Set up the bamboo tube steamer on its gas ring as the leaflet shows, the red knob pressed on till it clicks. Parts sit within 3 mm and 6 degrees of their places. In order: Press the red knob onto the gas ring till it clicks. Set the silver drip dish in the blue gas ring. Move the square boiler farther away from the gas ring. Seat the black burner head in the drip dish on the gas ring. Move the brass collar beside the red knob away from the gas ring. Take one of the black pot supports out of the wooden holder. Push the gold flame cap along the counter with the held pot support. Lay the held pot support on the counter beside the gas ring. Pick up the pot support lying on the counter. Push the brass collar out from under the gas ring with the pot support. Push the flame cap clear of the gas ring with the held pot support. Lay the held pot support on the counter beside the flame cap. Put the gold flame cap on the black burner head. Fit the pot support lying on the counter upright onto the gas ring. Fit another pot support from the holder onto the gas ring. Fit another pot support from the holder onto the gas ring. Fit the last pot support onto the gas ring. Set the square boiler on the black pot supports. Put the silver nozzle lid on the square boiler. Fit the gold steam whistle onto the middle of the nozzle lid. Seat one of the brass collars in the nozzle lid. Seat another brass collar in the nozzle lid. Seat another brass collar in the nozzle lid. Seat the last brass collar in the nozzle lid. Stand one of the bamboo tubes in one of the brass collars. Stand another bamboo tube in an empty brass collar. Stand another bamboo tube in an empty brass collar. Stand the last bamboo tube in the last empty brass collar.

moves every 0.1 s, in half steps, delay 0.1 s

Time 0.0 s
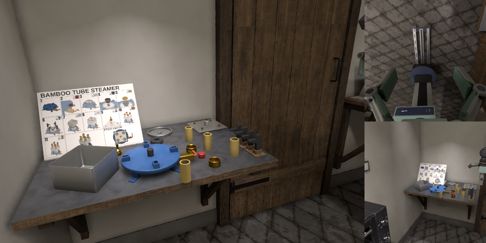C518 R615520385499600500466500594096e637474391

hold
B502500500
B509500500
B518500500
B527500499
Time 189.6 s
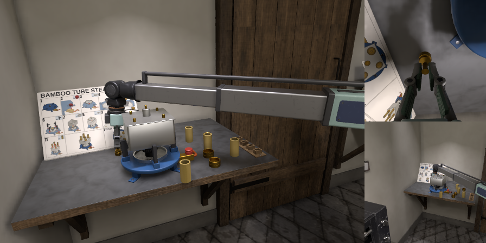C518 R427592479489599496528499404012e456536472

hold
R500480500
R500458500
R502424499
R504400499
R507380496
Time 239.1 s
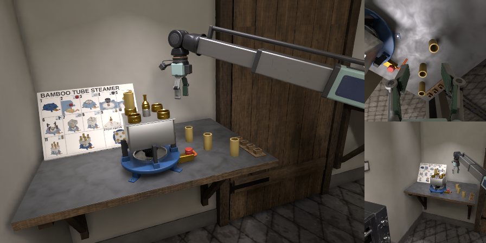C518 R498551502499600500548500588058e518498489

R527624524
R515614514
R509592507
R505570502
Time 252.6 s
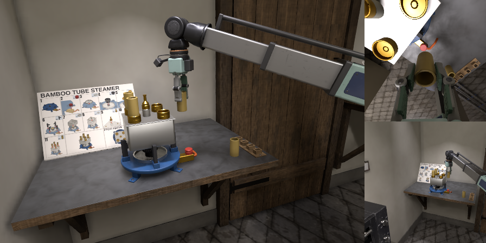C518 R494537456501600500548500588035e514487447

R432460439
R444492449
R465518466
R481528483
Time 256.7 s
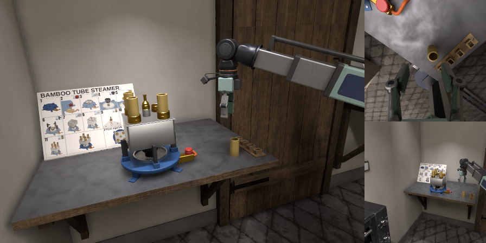C518 R543564464499600500548500588058e565515453

R526582508
R514562504
R504540501
hold
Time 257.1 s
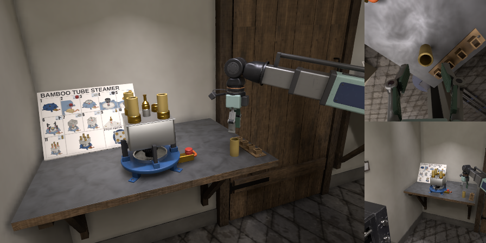C518 R547577465500600500548500588058e569524453

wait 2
R500500500
hold
R500510500
R500528500
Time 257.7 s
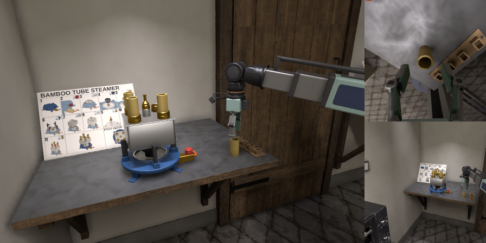C518 R548579466500600500548500588058e569526453

R500544500499500498500
R500556500
R500554500
R500546500
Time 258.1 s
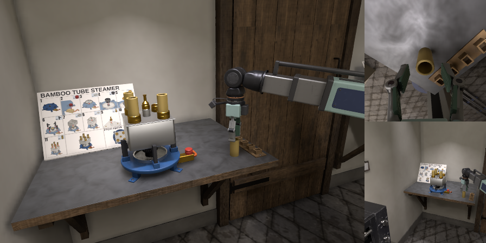C518 R548587466501600500548500588058e569534453

R500530500
R502516499
hold
hold
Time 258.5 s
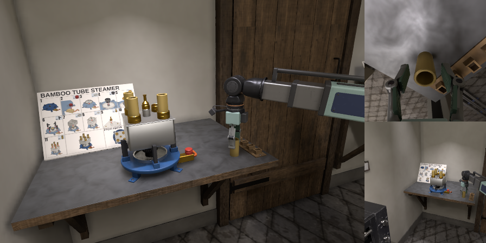C518 R548592465501600500548500588058e569537453

R500500500500500500460
R500500500500500500460
R500500500500500500460
R500500500500500500460
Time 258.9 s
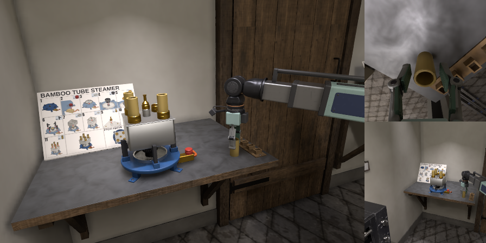C518 R548592465500600500548500588035e569537453

R500500500500500500490
R500500500500500500490
R500500500500500500490
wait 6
R498482501
R494460500
R473434501
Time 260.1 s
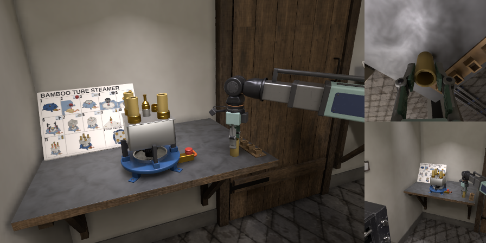C518 R548591466500600500548500588035e569537453

R452416502
R427410504
R415410504
R404412504
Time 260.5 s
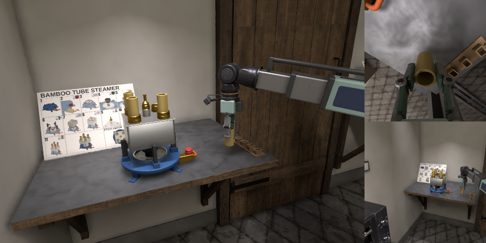C518 R541578466500600500548500588035e562526454

R399416503
R398416504
R398418504
R398418504
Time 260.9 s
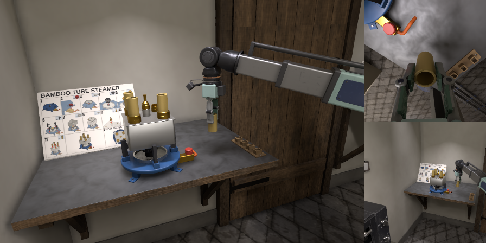C518 R522561467501600500548500588035e541509456

R399418503
R399418503
R398418504
R398418504
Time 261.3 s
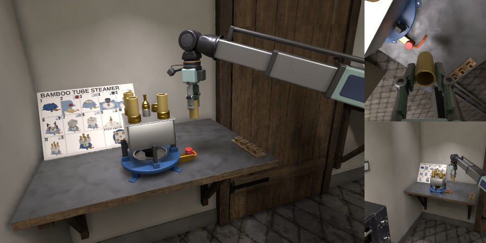C518 R504547467501600500548500588035e523496457

R398418505
R396424504
R395434502
R406464503501500502500
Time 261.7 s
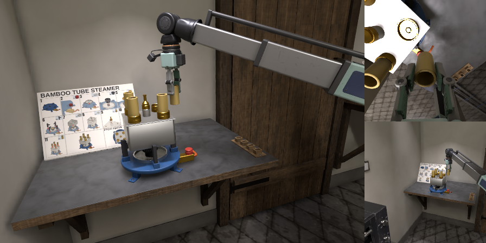C518 R488535468501600500548500588035e510486459

R423496503
R452522502
R477530500
R494522500
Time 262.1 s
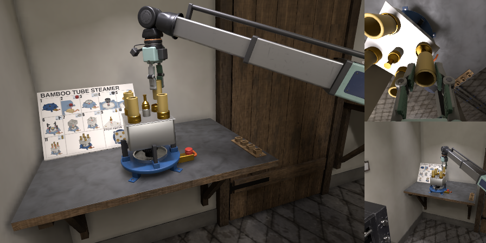C518 R474532468500600500548500588035e496483460

hold
hold
hold
R499512498
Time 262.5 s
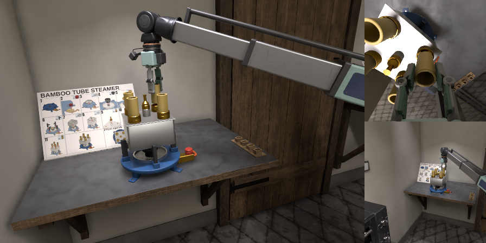C518 R473534468500600500548500588035e495485460

R499522498
R499530498
R500528500
hold
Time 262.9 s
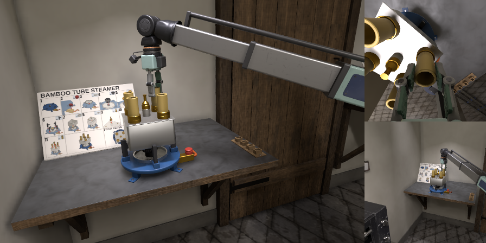C518 R473538468500600500548500588035e495488459

R500508500
hold
hold
R500502500500500500517
hold
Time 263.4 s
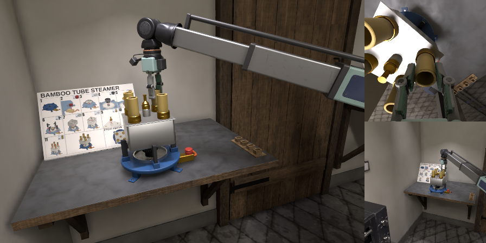C518 R473539468500600500548500588035e495490459

hold
hold
R500488500
R500470500
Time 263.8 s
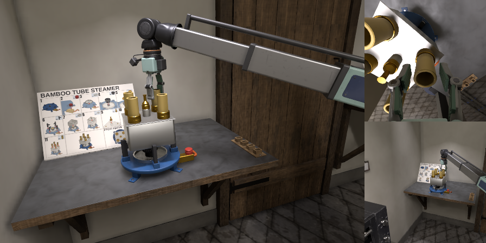C518 R473539468500600500548500588052e496490459

R505446496
R512428492501498502500
R530422477502494506500
R558426454506490511500
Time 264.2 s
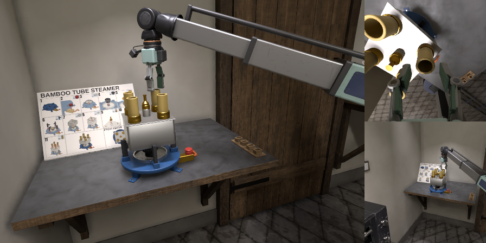C518 R475528467499600501547500588052e498480458

R583440435508486518518
R599452424510484522500
R604462420510482524500
R604466420510480524500
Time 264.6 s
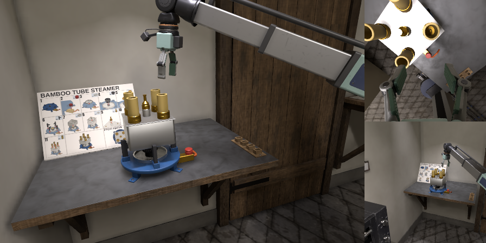C518 R488520456488599505540500592070e513474448

R598472422510482524500
R588480431507486519500
R570490444505490513500
R550500460503494508500
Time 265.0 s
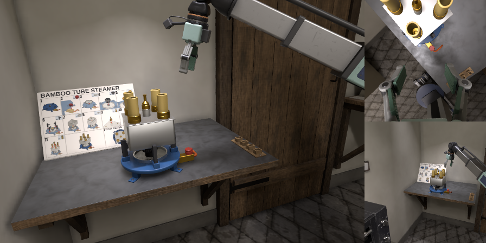C518 R505515443475596508531500595070e538472433

R530506477501496504500
hold
hold
hold
